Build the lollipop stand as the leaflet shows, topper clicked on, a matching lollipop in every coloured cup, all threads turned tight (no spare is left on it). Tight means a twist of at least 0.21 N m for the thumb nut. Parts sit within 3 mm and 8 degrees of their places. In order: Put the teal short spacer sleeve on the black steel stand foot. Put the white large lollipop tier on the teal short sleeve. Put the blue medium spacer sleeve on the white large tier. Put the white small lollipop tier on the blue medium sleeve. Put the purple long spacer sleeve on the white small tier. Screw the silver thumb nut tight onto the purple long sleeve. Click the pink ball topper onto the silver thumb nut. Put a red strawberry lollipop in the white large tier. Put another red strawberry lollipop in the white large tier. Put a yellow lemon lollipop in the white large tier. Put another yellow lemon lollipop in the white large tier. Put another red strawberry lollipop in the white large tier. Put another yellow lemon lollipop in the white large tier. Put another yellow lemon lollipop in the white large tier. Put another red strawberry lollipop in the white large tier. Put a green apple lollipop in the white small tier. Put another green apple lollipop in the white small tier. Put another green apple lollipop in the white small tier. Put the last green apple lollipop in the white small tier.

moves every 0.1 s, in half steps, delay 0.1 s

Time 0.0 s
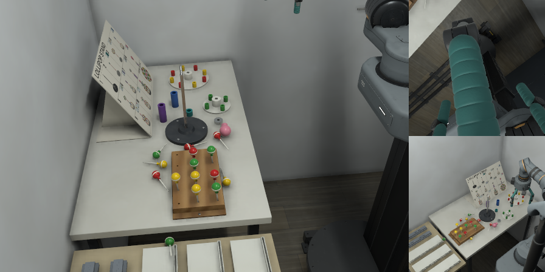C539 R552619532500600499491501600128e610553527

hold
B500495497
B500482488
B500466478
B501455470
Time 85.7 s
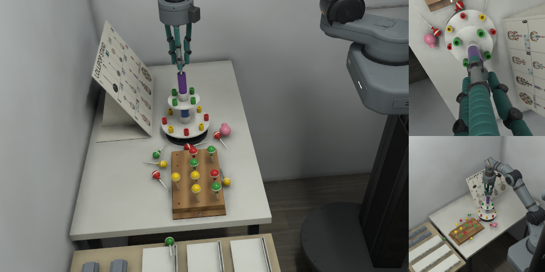C539 R471661530499600499413498451029e530583534

R500504500
R500506500
hold
hold
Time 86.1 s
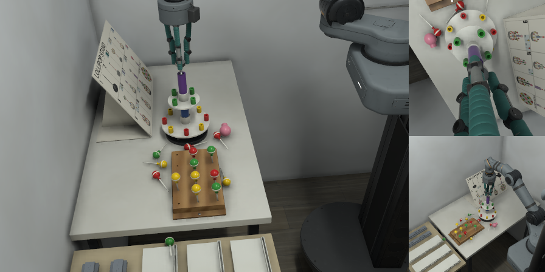C539 R471661530499600499413499451029e530583534

hold
R498508501
hold
R499508498
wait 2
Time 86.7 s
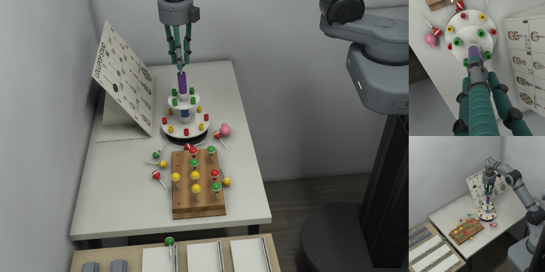C539 R471661530499600499413499451029e530583534

R502508499
hold
hold
R501508502
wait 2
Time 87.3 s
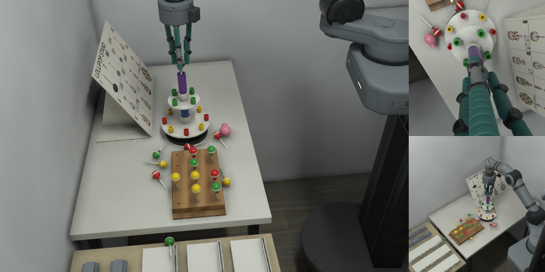C539 R471661530499600499413498451029e530583534

hold
R500508503
hold
R498508501
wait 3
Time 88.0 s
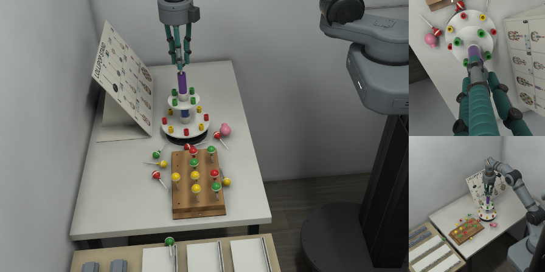C539 R471661530499600499413499451029e530583534

R500508500
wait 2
R500512500
R500516500
hold
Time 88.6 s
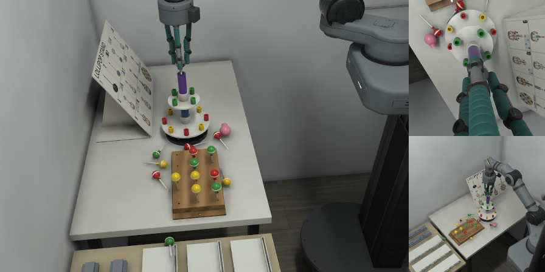C539 R471661530499600499413499451029e530583534

hold
R500508500
R500502500
R500504500
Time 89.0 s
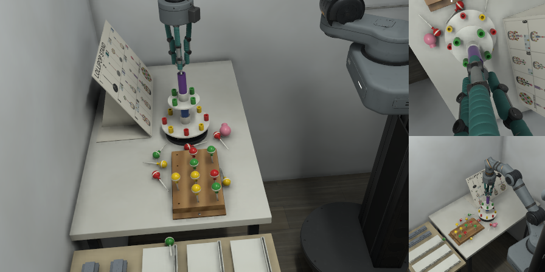C539 R471661530499600499413499451029e530583534

R500506500
hold
R498508501
hold
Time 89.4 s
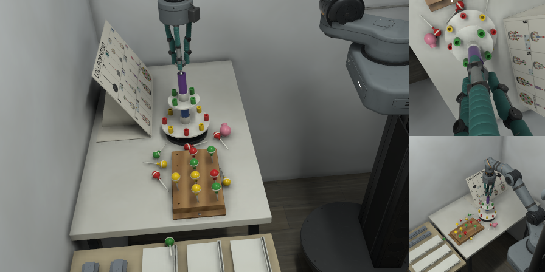C539 R471661530499600499413499451029e530583534

hold
R497508500
R499508498
hold
R500508497
hold
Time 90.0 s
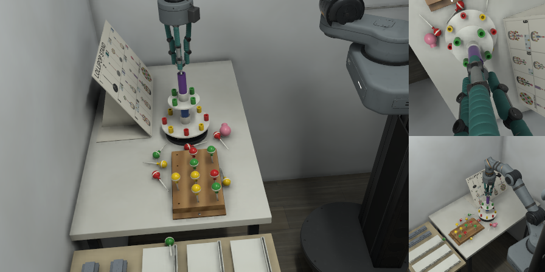C539 R471661530499600499413499451029e530583534

R503508498
R503508500
hold
R502508503
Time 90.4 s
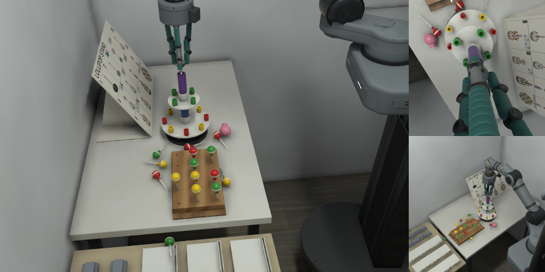C539 R471661530499600499413498451029e531582534

hold
R501508504
R500508503
hold
R497508502
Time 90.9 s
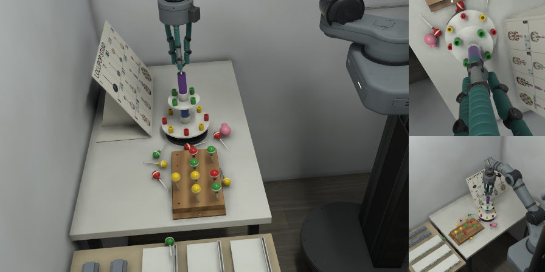C539 R471661530499600498413498451029e530583534

R496508501
R497508500
hold
R499508498
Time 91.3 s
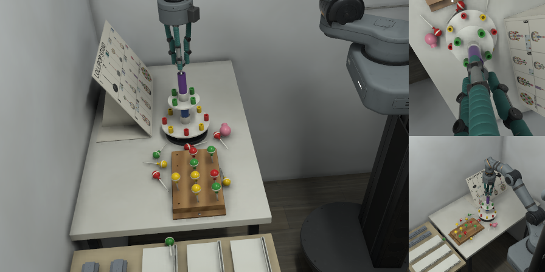C539 R471661530500600499413499451029e530583534

hold
R500510500
R500512500
R500516500
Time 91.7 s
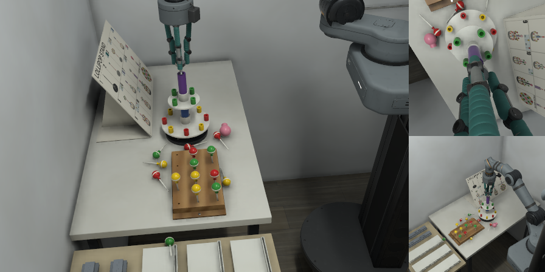C539 R471661530499600499413499451029e530583534

hold
hold
R500510500
R499504498
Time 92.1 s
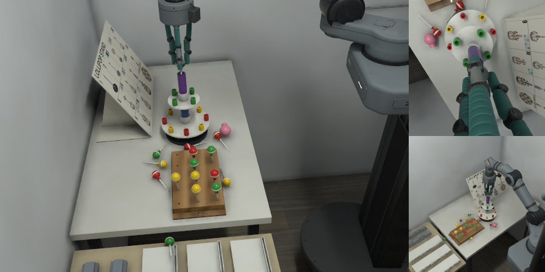C539 R471661530499600499413498451029e530583534

R495492489
R490484480
R489482478
R492488481
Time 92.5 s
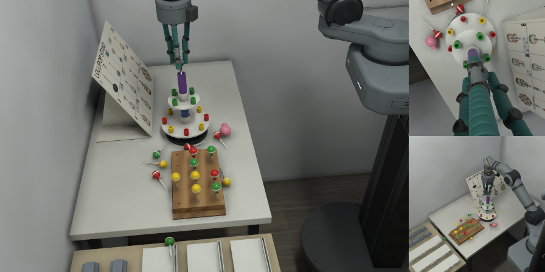C539 R470659527500600498413499451029e529583532

R496494491
hold
R500500500
hold
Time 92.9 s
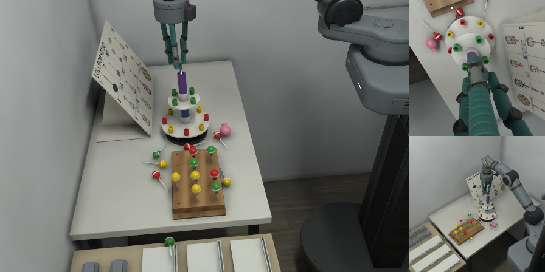C539 R469658526500600499413499451029e528583531

R500500500
R503502508
R509502516
R511502522498500501500
R511504522
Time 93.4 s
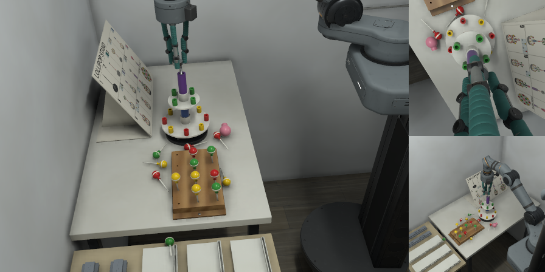C539 R470658527500600499413499451029e529583532

R506508513
R502510503
R499512498
R500514500
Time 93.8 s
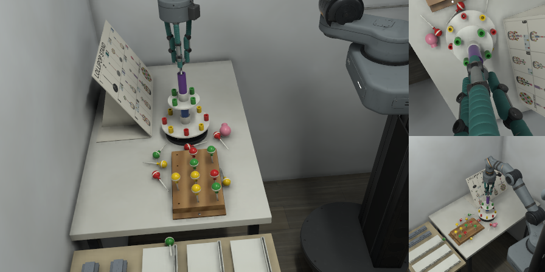C539 R471660530499600498413498451029e530582534

R501516502
R501516502
hold
hold
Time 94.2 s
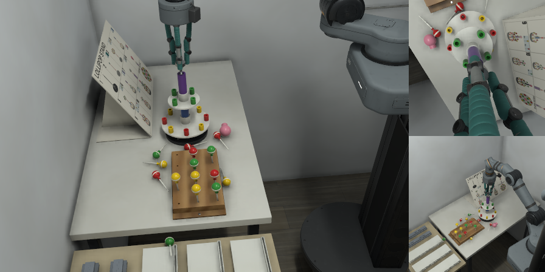C539 R471661530498600498413497451029e531582534

R500510503
R500504503
hold
R500508503
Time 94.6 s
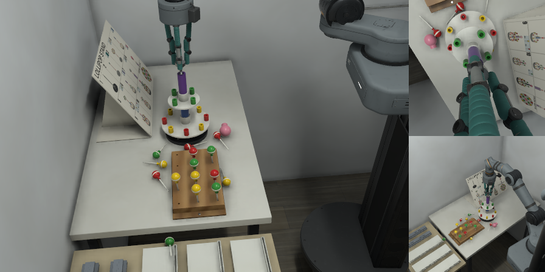C539 R471661530499600498413498451029e530582534

hold
hold
hold
hold
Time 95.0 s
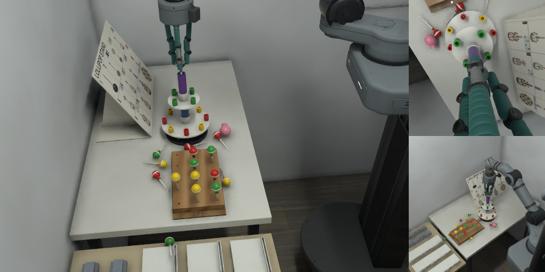C539 R471661530499600498413498451029e530582534

R498508501
hold
R500508500
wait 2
R503508500
hold
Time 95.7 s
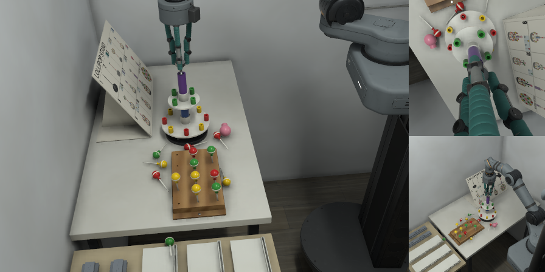C539 R471661530499600498413498451029e530582534

R502508503
hold
hold
R501508504
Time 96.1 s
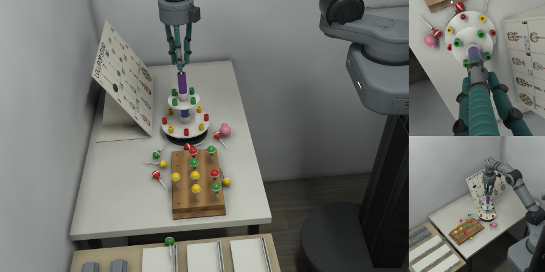C539 R471661530499600498413498451029e531582534

hold
R498508504
hold
R498508501
hold
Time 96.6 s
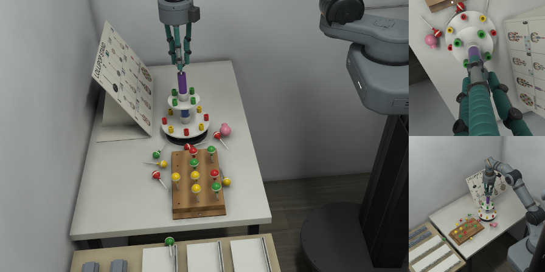C539 R471661530499600498413498451029e530583534

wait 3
R501510502
R501514502
R501516502
hold
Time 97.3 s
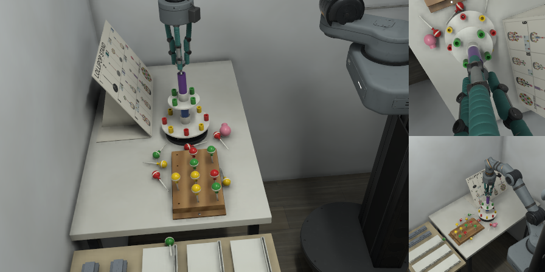C539 R471661530498600498413498451029e531582534

hold
R501510502
R501504502
hold
R500508503
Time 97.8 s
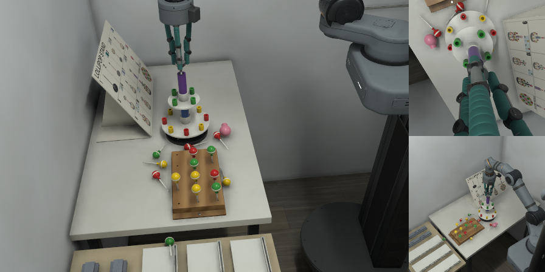C539 R471661530499600498413498451029e531582534

hold
hold
hold
R497508502
R497508500
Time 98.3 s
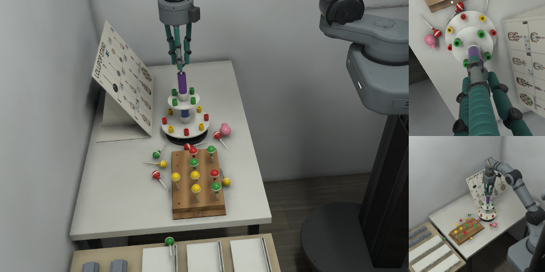C539 R471661530499600498413498451029e530582534

hold
R499508498
R500508497
R502508499
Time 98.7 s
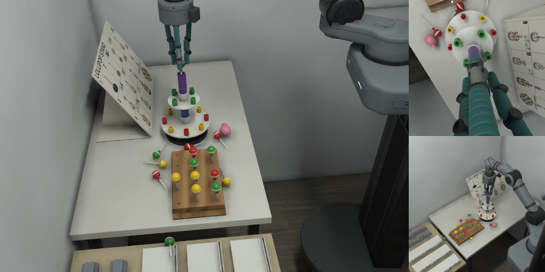C539 R471661530499600498413498451029e530582534

R504508499499500498500
R504508502
R505508504
R503508505
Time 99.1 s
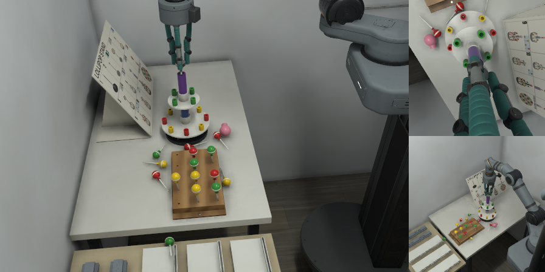C539 R471661530499600498413498451029e531582534

R502508506
R499508506
R496508505
hold
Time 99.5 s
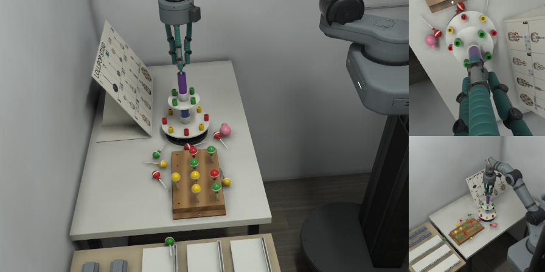C539 R471661530499600497413498451029e531582535

R495508503
R494508502
R494508499
R496508498
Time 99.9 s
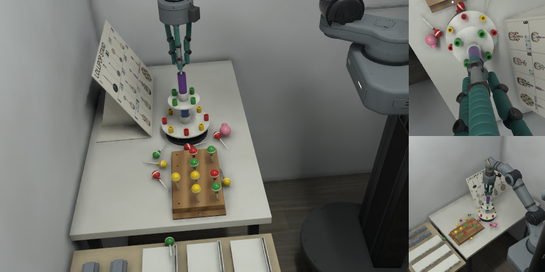C539 R471661530500600498413498451029e530583534

R498508497
R499508498
R500510500
R500512500
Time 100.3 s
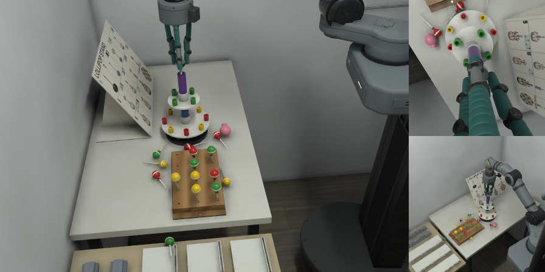C539 R471661530499600498413498451029e530582534

R500516500
hold
hold
R500510500
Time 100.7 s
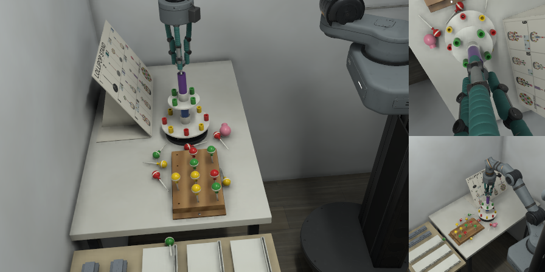C539 R471661530498600498413498451029e530582534

R499504498
R494494492
R486484483
R484482482
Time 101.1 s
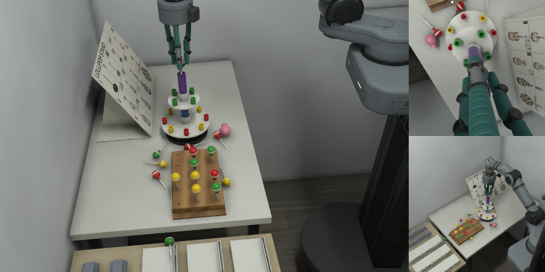C539 R471661529500600498413498451029e530583534

R488488484
R493494493
hold
R500500500
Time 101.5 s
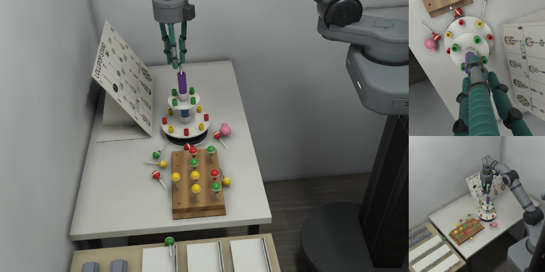C539 R468658526500600498413499451029e527584531

hold
hold
hold
R502502503
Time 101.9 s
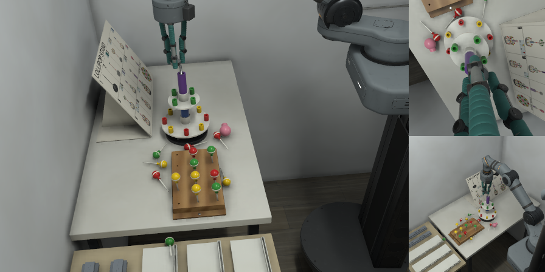C539 R468658526500600498413499451029e527584531

R506504508
R510506515
R514508520e514498520
R513506515502500499500
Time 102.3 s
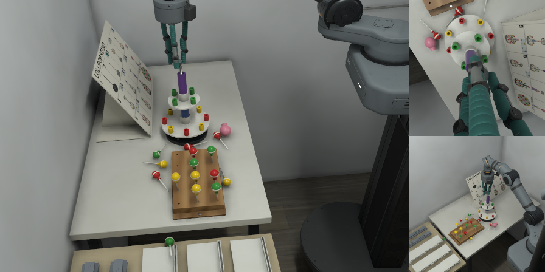C539 R469659528500600498413499451029e528583532

R510504510
R503502505
R501502502
hold
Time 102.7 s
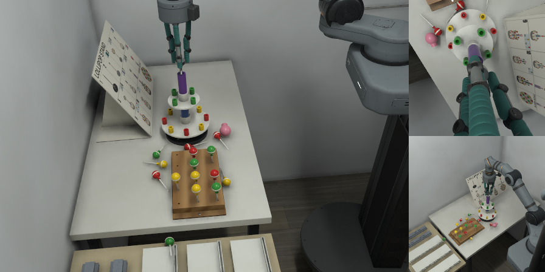C539 R471660530500600499413499451029e530583534

hold
R500502500
hold
R500504500
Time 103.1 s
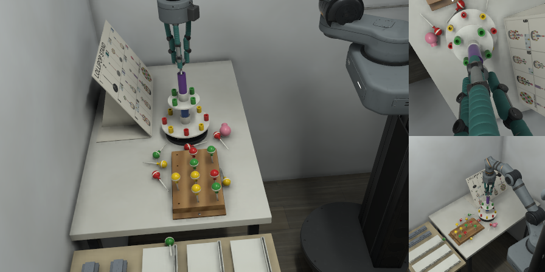C539 R471660530500600499413499451029e530583534

R501506502
R500506500
R500506500
R500508500
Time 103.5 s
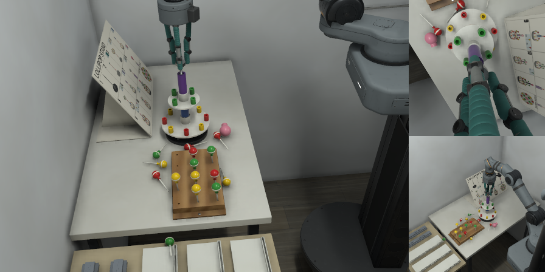C539 R471662530500600499413499451029e530583534

R500508500
hold
hold
R500500500
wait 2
R500504500
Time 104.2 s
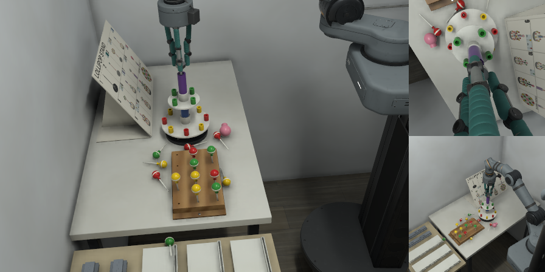C539 R471663530500600499413499451029e530584535

R500510500
R500516500501500502500
R500518500503500500500
R500516500
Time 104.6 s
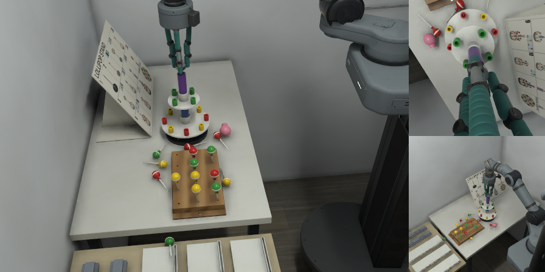C539 R471665530500600499413499451029e530584535

R500510500
hold
R502504499
hold
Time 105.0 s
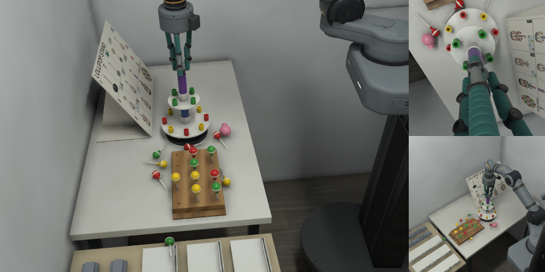C539 R471667530500600500413500451029e530585534

hold
R502504499500524500500
R502504499500554500500
R500504500500582500500
R500504500500600500500
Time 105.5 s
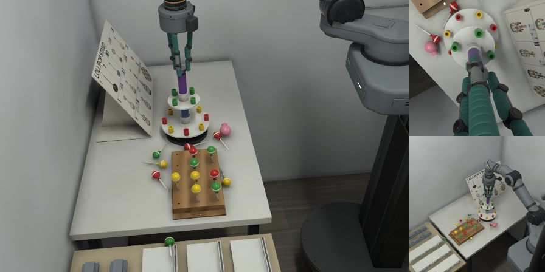C539 R471667530500600500403500475029e530585534

R500504500500608500500
R500504500500610500500e501504502
R500502500500612500500
R500502500500612500500
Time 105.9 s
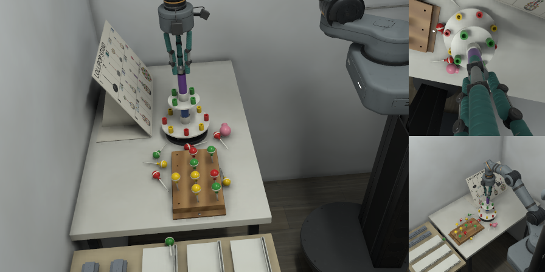C539 R471667530500600500414500551029e529585534

R500502500501612502500
R501502502501610502500
R501502502498610501500
R501502502498610501500e502506506
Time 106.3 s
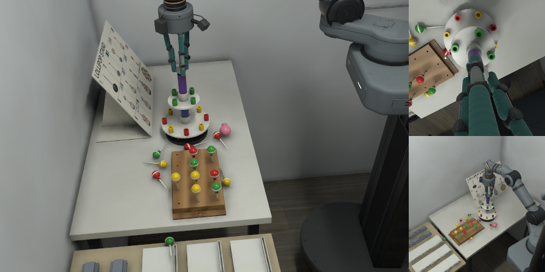C539 R471667530500600500479500598029e529584534

R501502502500610500500
R501502502500610500500
R501502502501610502500
R501502502501610502500
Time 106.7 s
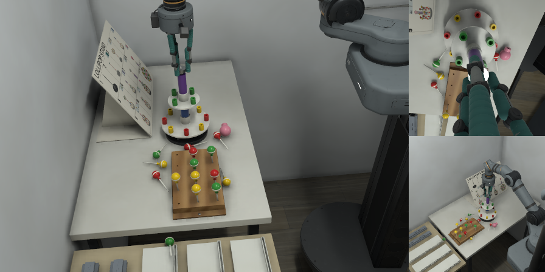C539 R471667530500600500557500582029e529585534

R501502502500610500500
R501502502500610500500
R501502502501610502500e502504503
R502502503500610503500
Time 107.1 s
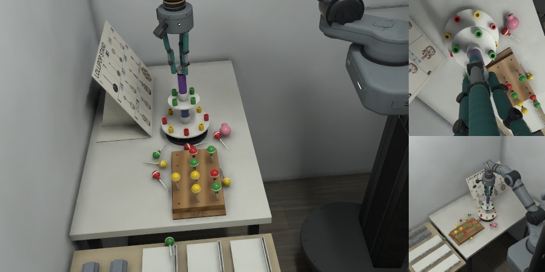C539 R471667530500600500600500505029e529585534

R504502502500610503500
R503502500500612500500
R503502500499612498500
R503502500500610500500
